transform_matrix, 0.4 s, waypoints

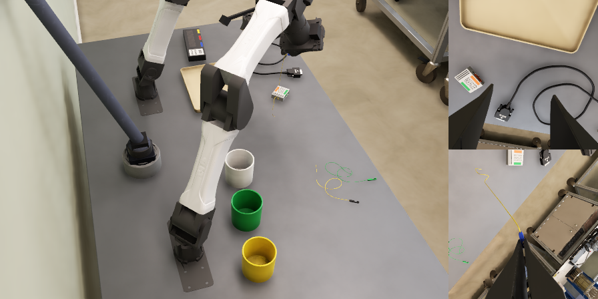R 421 32 266, 51 28 -81, 38 77 51, 4. L 398 293 124, 3 -2 -100, -1 100 -2, 75. Camera -31 -917 977, 19 67 -72, 96 -27 0
right matrix: -0.772 0.381 0.509 0.421 0.567 0.774 0.281 0.032 -0.287 0.506 -0.813 0.266; gripper: 0.004
left matrix: -0.999 -0.013 0.029 0.398 -0.013 1.000 -0.021 0.293 -0.029 -0.021 -0.999 0.124; gripper: 0.075

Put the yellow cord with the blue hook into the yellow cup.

right matrix: -0.739 0.348 0.577 0.372 0.606 0.717 0.344 -0.013 -0.294 0.604 -0.741 0.338; gripper: 0.000
left matrix: -1.000 -0.012 0.029 0.398 -0.013 1.000 -0.021 0.293 -0.029 -0.022 -0.999 0.124
